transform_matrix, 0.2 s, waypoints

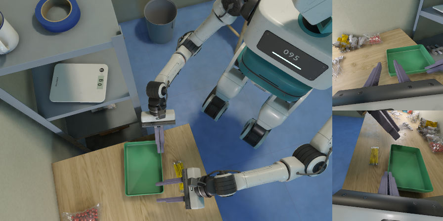R 555 -183 729, 54 49 -69, 67 -74 0, 2. L 688 -78 797, 53 -58 -62, -74 -67 0, 45. Camera 705 -44 1791, -26 -20 -94, -61 79 0
right matrix: 0.505 0.674 0.540 0.555 0.463 -0.739 0.489 -0.183 0.728 0.003 -0.685 0.729; gripper: 0.002
left matrix: 0.418 -0.740 0.528 0.688 -0.461 -0.673 -0.578 -0.078 0.783 -0.002 -0.622 0.797; gripper: 0.045

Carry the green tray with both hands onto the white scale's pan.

right matrix: 0.504 0.677 0.537 0.554 0.466 -0.736 0.491 -0.183 0.727 0.003 -0.686 0.727; gripper: 0.000
left matrix: 0.418 -0.739 0.528 0.689 -0.461 -0.674 -0.578 -0.077 0.782 -0.002 -0.623 0.797
